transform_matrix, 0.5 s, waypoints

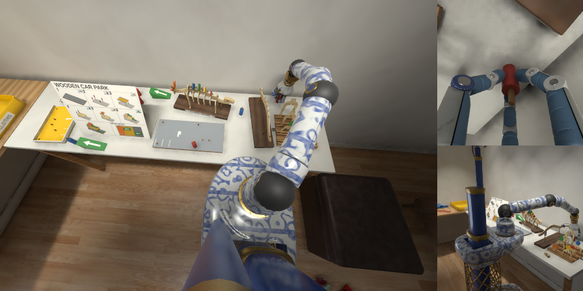R 686 -190 37, 13 -3 -99, 99 9 13, 18, tips 0 -17 146, 14 8 146, -15 8 146. Base. Camera -1 155 784, 40 3 -92, 7 -100 0
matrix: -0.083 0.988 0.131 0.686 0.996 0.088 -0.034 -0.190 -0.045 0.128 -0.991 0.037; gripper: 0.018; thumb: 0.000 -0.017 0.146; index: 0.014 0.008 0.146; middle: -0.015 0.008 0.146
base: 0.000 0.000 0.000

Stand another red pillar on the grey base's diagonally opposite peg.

matrix: -0.083 0.988 0.131 0.687 0.996 0.088 -0.034 -0.190 -0.045 0.128 -0.991 0.080; gripper: 0.019; thumb: 0.000 0.011 0.128; index: -0.019 -0.011 0.119; middle: 0.018 -0.011 0.119
